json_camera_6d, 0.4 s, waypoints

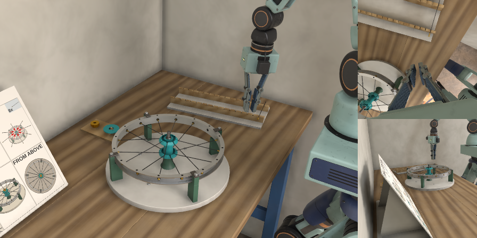R 223 -44 1291, -9 86 51, 99 0 17, 12. Base. Camera 752, 3 -86 -51
{"arm": {"position": [0.223, -0.044, 1.291], "rotation": [-0.142, -0.515, 0.845, 0.986, 0.002, 0.167], "gripper": 0.012}, "base": [0.000, 0.000, 0.000]}

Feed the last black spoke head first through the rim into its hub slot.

{"arm": {"position": [0.269, -0.046, 1.389], "rotation": [0.360, -0.471, 0.806, 0.933, 0.209, -0.294], "gripper": 0.012}, "base": [0.000, 0.000, 0.000]}
